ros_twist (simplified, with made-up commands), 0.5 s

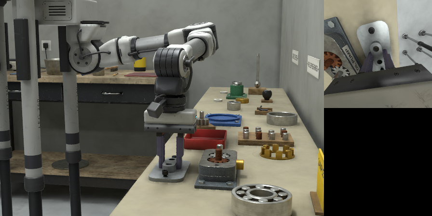R 567 -399 882, 0 0 -100, -100 0 0, 28. Base. Camera 738 -1409 1167, -18 97 -16, 98 18 0

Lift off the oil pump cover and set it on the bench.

twist: {linear: {x: 0.000, y: 0.000, z: -0.002}, angular: {x: 0.00, y: 0.00, z: 0.00}}
gripper: {position: 0.044}
cmd_vel: {linear: {x: 0.000, y: 0.000}, angular: {z: 0.000}}
